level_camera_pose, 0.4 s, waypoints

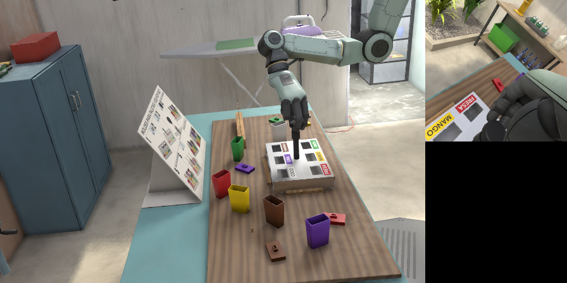R 196 541 1179, 1 100 1, 23 0 -97, 30, tips 19 32 149, 31 81 150, 8 82 150, -13 48 77. Base. Camera 724, -5 44 90, 99 12 0
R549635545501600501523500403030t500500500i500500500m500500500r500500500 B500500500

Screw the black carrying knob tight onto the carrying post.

R549635545500600501456501410015t502515496i499493498m500492498r500501495
